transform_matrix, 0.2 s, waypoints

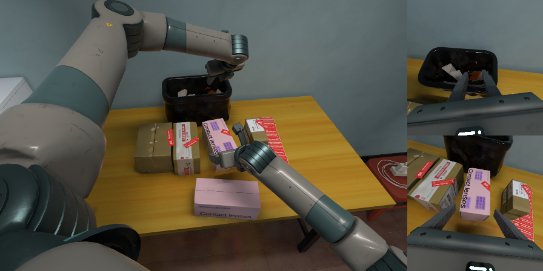R 581 306 91, 42 55 -72, 80 -60 1, 116. L 783 518 219, 36 53 -77, 86 -50 6, 42. Camera 120 53 707, 55 44 -71, 62 -78 0
right matrix: 0.425 0.803 0.417 0.581 0.585 -0.596 0.550 0.306 0.691 0.010 -0.723 0.091; gripper: 0.116
left matrix: 0.354 0.864 0.359 0.783 0.682 -0.501 0.533 0.518 0.641 0.056 -0.766 0.219; gripper: 0.042

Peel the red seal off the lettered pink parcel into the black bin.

right matrix: 0.426 0.803 0.417 0.585 0.586 -0.596 0.550 0.311 0.690 0.010 -0.724 0.083
left matrix: 0.274 0.927 0.255 0.759 0.810 -0.365 0.459 0.494 0.519 0.081 -0.851 0.217
